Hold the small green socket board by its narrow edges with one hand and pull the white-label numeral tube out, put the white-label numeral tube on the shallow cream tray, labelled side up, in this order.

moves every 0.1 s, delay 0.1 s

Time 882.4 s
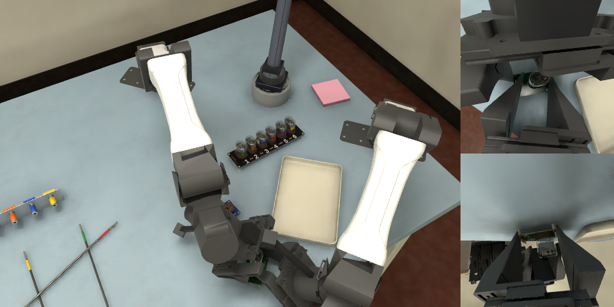C552 R507696332563576484526500597059 L509691336443571542560501580043

hold
hold
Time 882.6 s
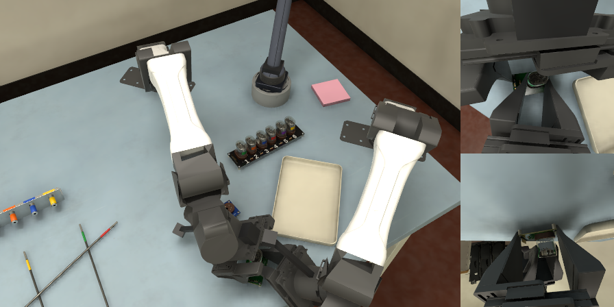C552 R507696332563576484525500597059 L509691336444571542560500580028

hold
R489533518511500507500 L497491500497500502495
R482554525516502511500
R479563528518502513500
R478565529519502513500
R479565530
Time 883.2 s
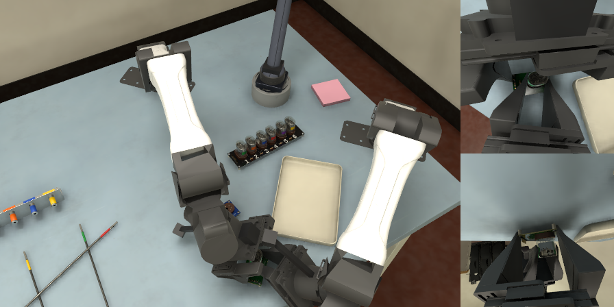C552 R507697332562577484526499597059 L509691336444571542560500580028

R479564530518502513500
hold
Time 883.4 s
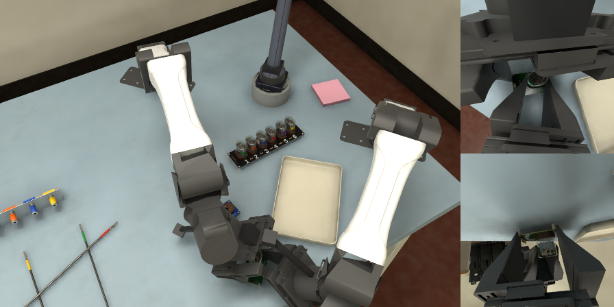C552 R507697332562577484526499597059 L509691336444571542560500580028

hold
L492476499504499507500
L488463498509498512500
L486457497511497514500
L485455498512497515500
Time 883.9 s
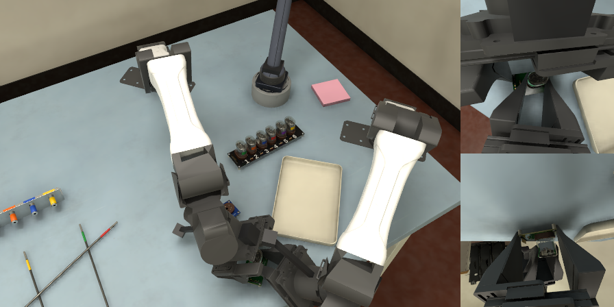C552 R507697332562577484526499597059 L509691336444571542560500580028

L484454499
L484454500508496517500
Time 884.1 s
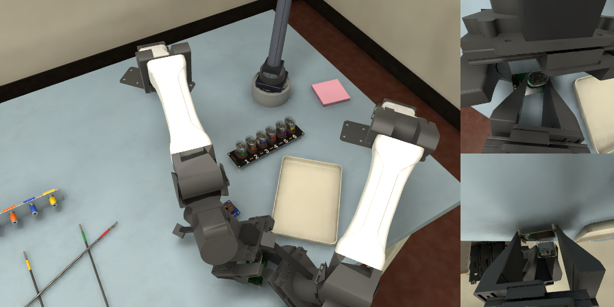C552 R507697332562577484526499597059 L509691336445570545560497580028

L484452501500496518500
L484450501492497520500
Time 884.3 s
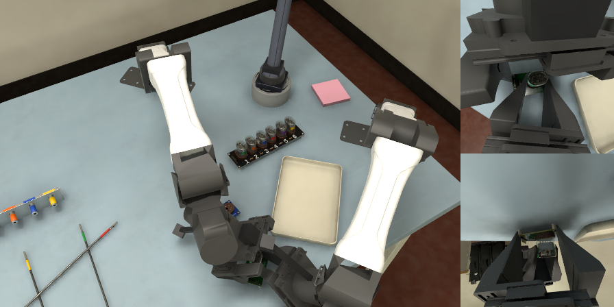C552 R507697332562577484526499597059 L509691336445570546560496580028

L484449502489497521500
L485448501488497519500
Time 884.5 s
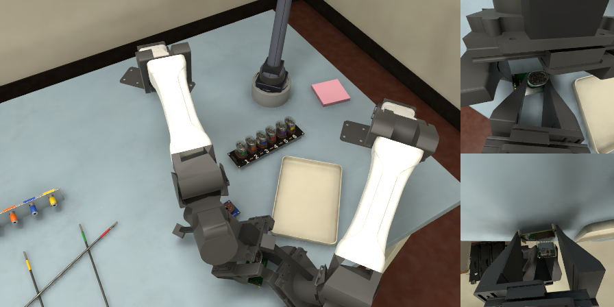C552 R507697332562577484526499597059 L509691336444570545560497580028

hold
hold
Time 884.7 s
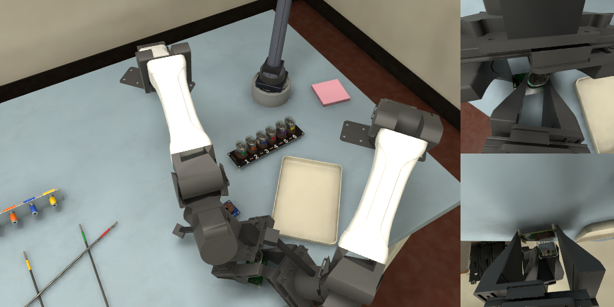C552 R507697332562577484526499597059 L509691336441571540559504580028

hold
L485451499505499514500
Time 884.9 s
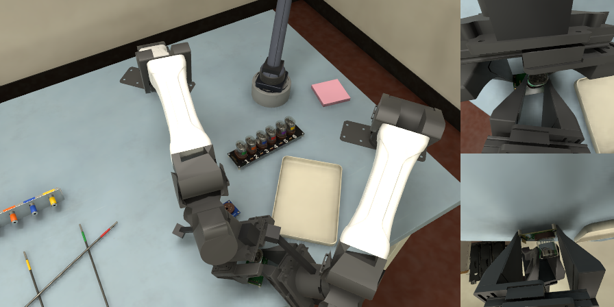C552 R507697332562577484526499597059 L509691336441571538559506581028

L485453498513499512500
L485454498516499512500
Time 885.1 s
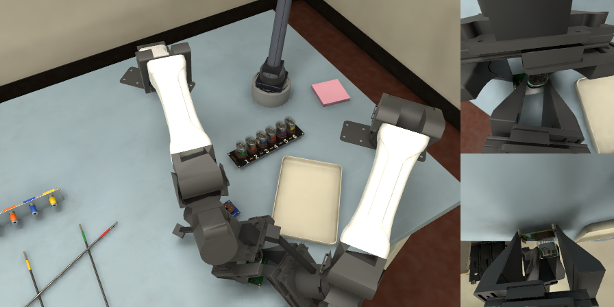C552 R507697332562577484526499597059 L509691336441571538559506581028

L484455499517498513500
hold
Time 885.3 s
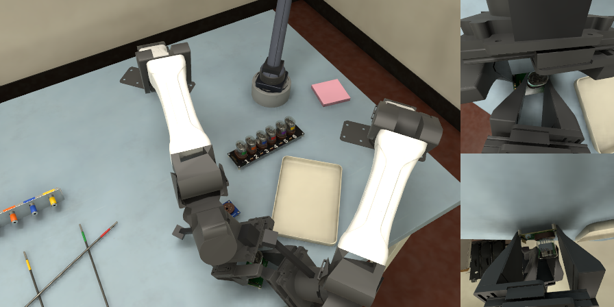C552 R507697331562576483526501597059 L509690335443571542560500580028

hold
L485455503510497516500
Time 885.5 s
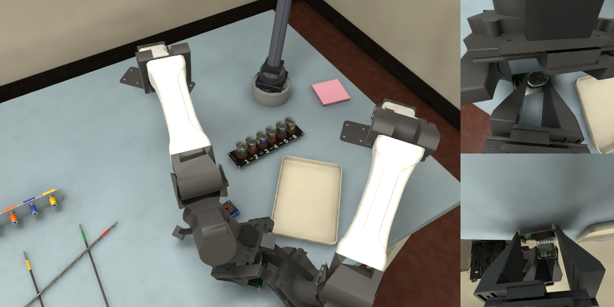C552 R507697331562576483526501597059 L509691335444570544560498580028

hold
hold
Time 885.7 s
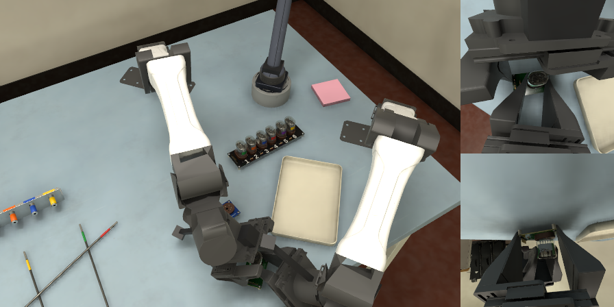C552 R507697331562576483526501597059 L509691335444570544560497580028

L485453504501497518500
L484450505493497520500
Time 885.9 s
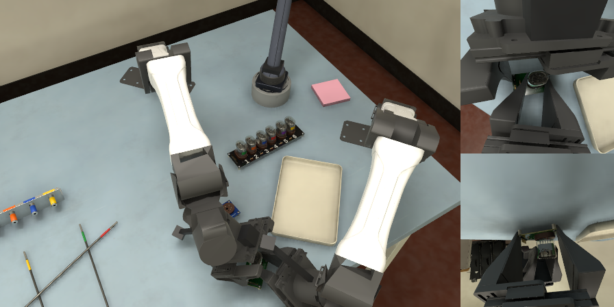C552 R507697331562576483526501597059 L509690335444570544560497580028

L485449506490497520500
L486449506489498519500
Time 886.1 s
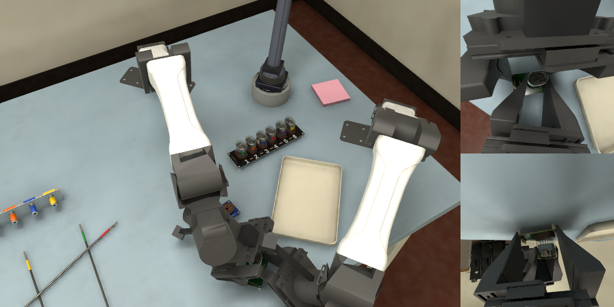C552 R507697331562576483526500597059 L509690335442570542559500581028

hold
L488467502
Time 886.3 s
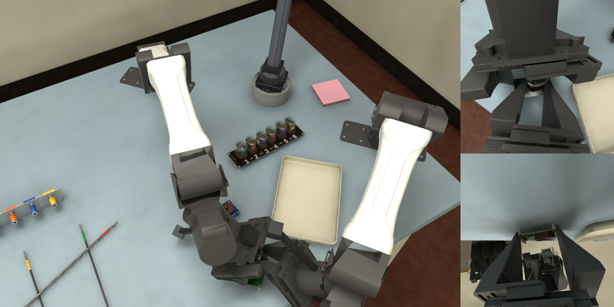C552 R507697331563576483526500597059 L508683336437567538558509581029

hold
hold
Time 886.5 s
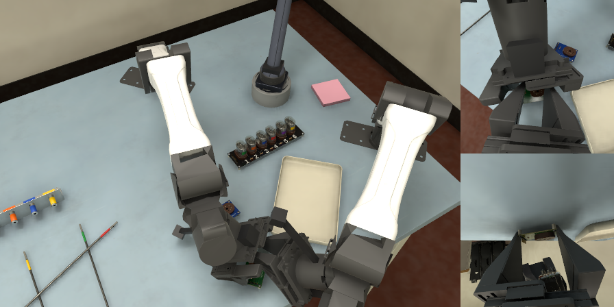C552 R507697331563576483526500597059 L506679336433565536557515580029

hold
hold
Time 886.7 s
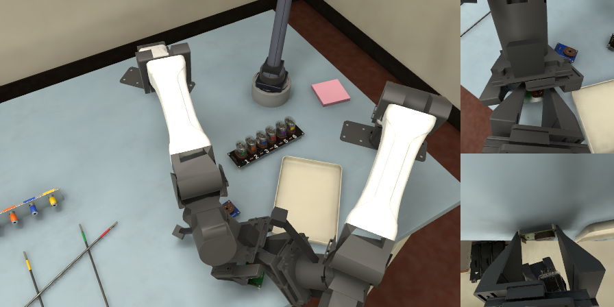C552 R507697331563576483526500597059 L506679336433565536557515580028

R486542521513501509500 L506498501496505498500
R492523510507501505500 L515502498490509494500
R497510503504500502500 L523500493483514491500
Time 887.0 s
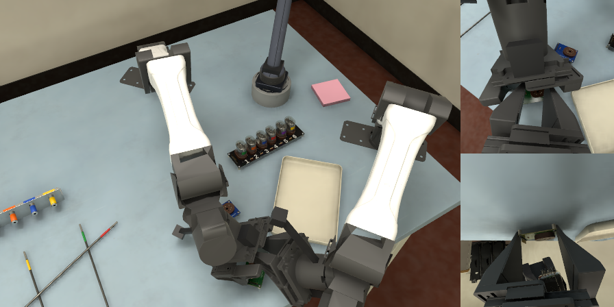C552 R507697331563576483526500597059 L506679336433565536558515580028

R501501498501501501500 L528498488478516490500
R502494494499508500500 L533493487475517490500
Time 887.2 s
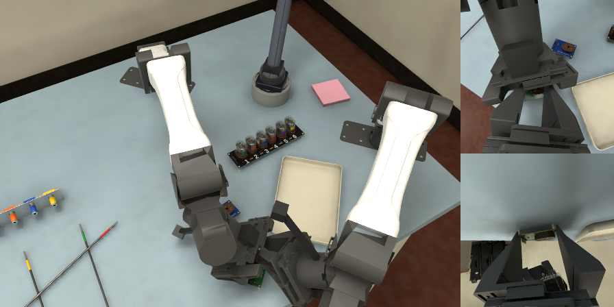C552 R507696331563576483526500597059 L508678335437570534563520575028

R501490492497516500500 L537490488475516490500
R501488492496524500500 L539489490474517489500
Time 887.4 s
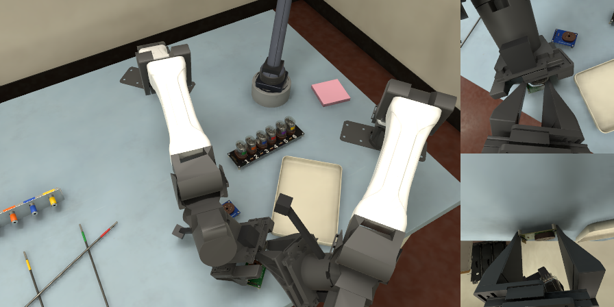C552 R507696331563576483527499596059 L512677333441575530568526568028

R500487495496529500500 L539485490473517489500
R501487496497532500500 L538483489470518490500
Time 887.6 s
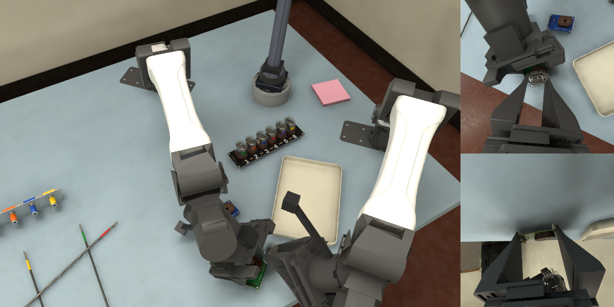C552 R507696331561576477536499593059 L517678332447581527574528561028

R502487496496534500500 L536483488469518491500
R502488495496535499500 L533486490469518491500
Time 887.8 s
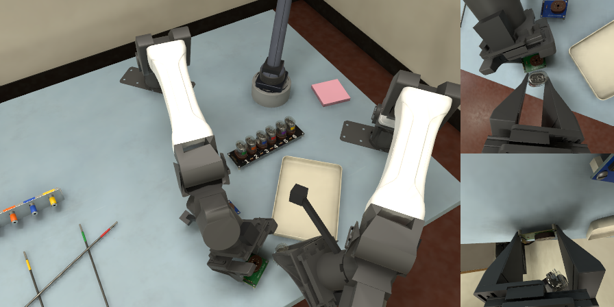C552 R507696333557577470548499588059 L521676330452585521580532551028

R501488496496536499500 L531492494470518490500
R501488496496536499500 L530498500471518489500
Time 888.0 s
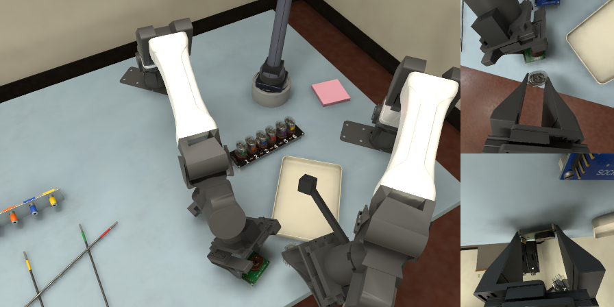C552 R507696333551577463560499580059 L525673329456589512584536540028

R501488496497536499500 L528501504471518489500
R501488497497536498500 L526501507470518489500
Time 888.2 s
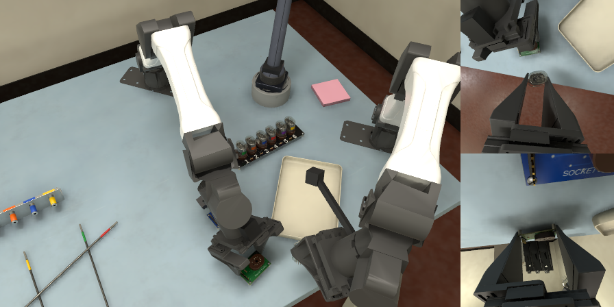C552 R507696334545577455571499571059 L529674331461592506589535530028

R501488499497534498500 L523499510469518490500
R502488501496530498500 L519499513468518490500
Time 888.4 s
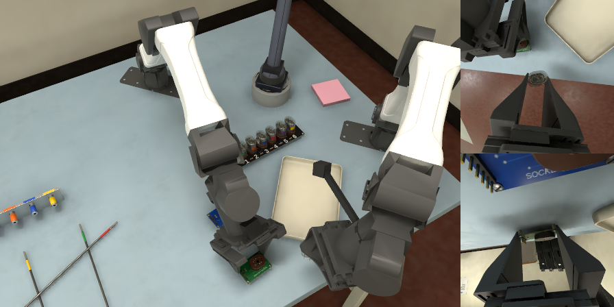C552 R508696334538578450580499559059 L533675333466594499592534520028

R503487501496525498516 L518501516468518490500
R503487499496518499500 L515503518468517489500
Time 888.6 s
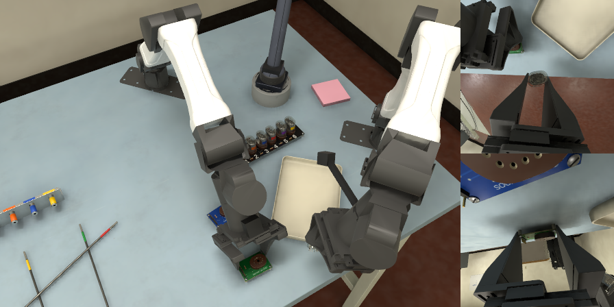C552 R508696335531578445587499549063 L536675337470595490595531508028

R502486499 L512505520468516489500
R497482507499507499500 L508505522469516489500
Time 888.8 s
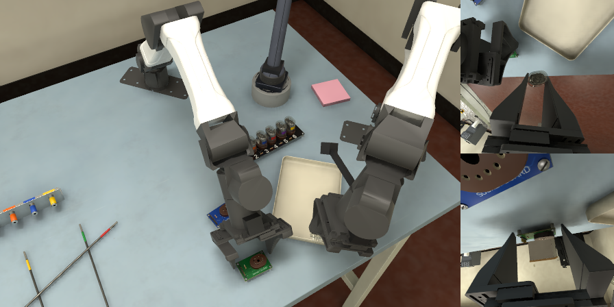C552 R509696336527577443591500542075 L538676342473594481596527496028

R491476517500504500500 L504505522469515490500
R488468527501502500500 L502506521470514491500
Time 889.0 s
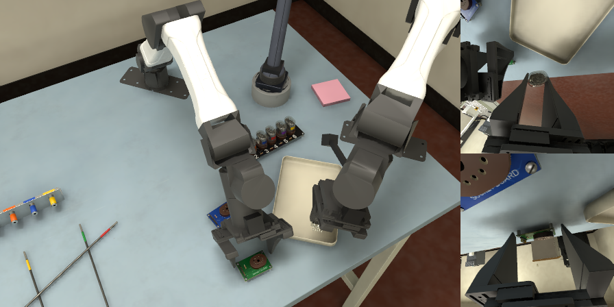C552 R508696336525578442592500539075 L539678348475593471597521485028

R486462535501500500500 L501508519470513491500
R486459538501499500500 L500509517471513492500
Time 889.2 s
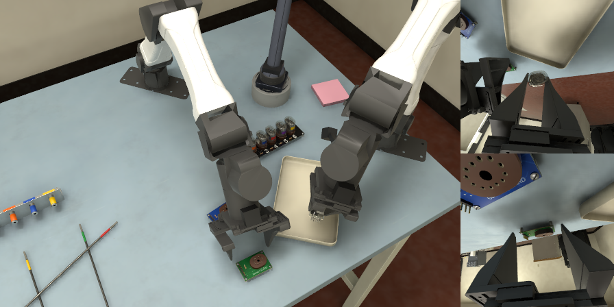C552 R507693340525578443592499539075 L539679354476590462596515475028

R487460541501497500500 L499510515471513492500
R487461541502497501500 L498510513472513493500
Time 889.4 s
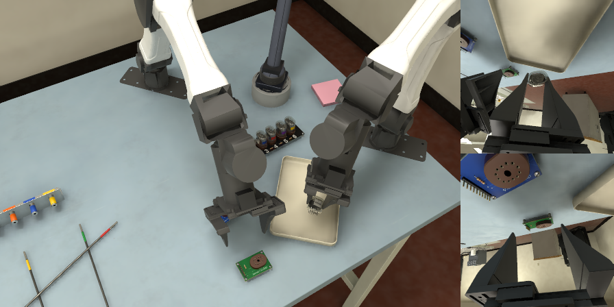C552 R505687344525577442592499539075 L539682359477586455594507466028

R487461538502496501500 L497510510474513494500
R491457528500496500500 L497508505478511495500
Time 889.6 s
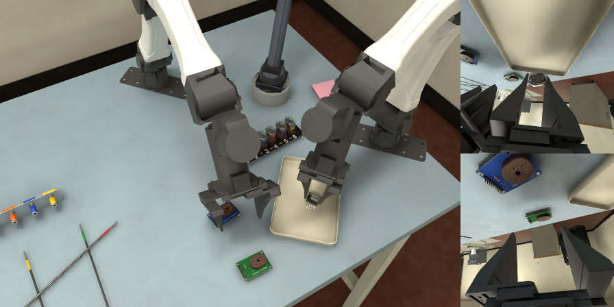C552 R503681349526577442592499539075 L539684363476582448591500458028

R495455517498496499500 L497506501482509496500
R497464510 L497502497
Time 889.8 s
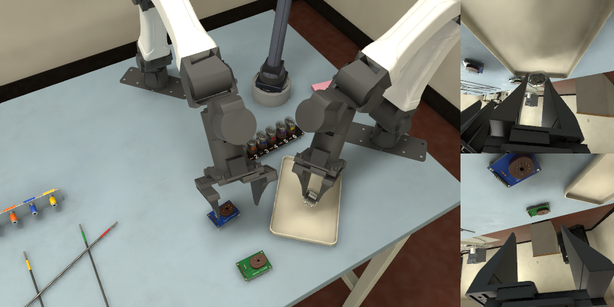C552 R501675352526577441592499540075 L539687365475578443587493452028

hold
hold
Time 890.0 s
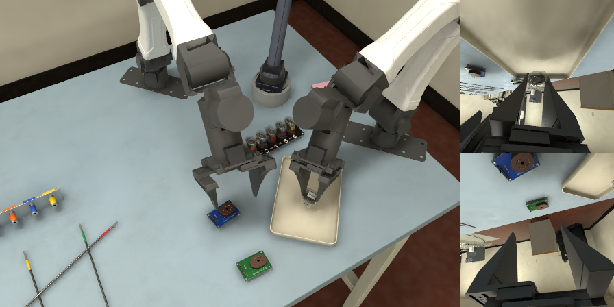C552 R501671353527576441591499541075 L539688366474576440586489450028

R501488504
L499498496
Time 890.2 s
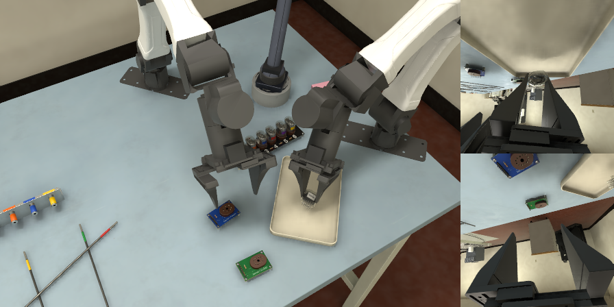C552 R501670353527576441591499541075 L539688365474574438586488450028

L499505497496501500500
L499513498495501499500
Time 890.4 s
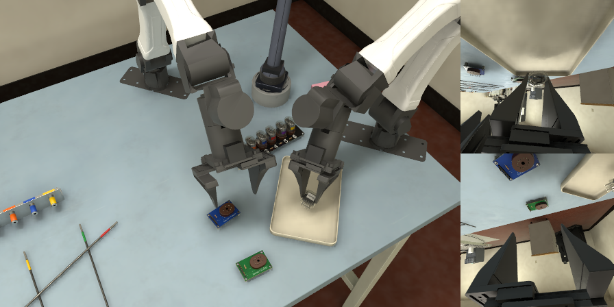C552 R500670354527577442591499541075 L538687365474574438586488450028

L500518500494501499500
L501519501
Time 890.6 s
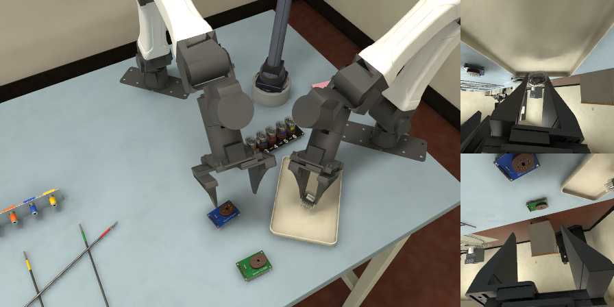C552 R500670354527577442591499541075 L538689365473573437586488450028

L501516500495501499500
L501511498
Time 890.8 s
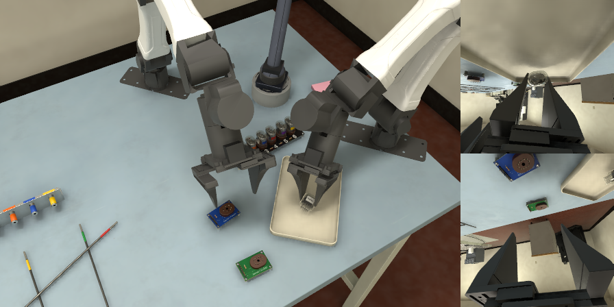C552 R500670354527577442591499541075 L539692366474573436585486449028

L500508497495500501500
L500507497
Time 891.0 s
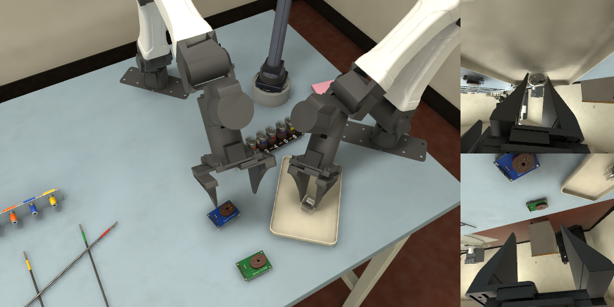C552 R500670354527577442591499541075 L539694366474572435585486450028

L501506498
hold
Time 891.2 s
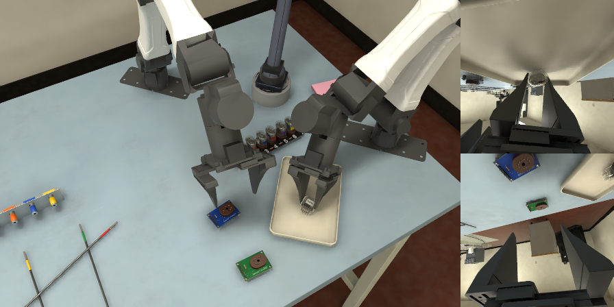C552 R500670354527577442591499541075 L539694365473570434585486450028

hold
hold
